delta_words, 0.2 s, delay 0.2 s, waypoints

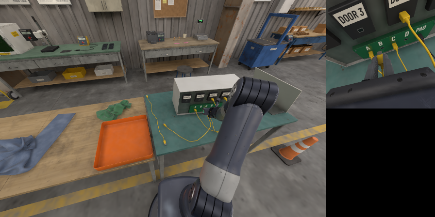R 335 613 606, -4 62 79, 100 -1 5, 15. Base. Head 0 45. Camera 760, 0 70 71, 100 0 0

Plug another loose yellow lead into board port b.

R right 7 down 62 away 32 tipaway 3 ccw 5 close 15 B500501500 E505499
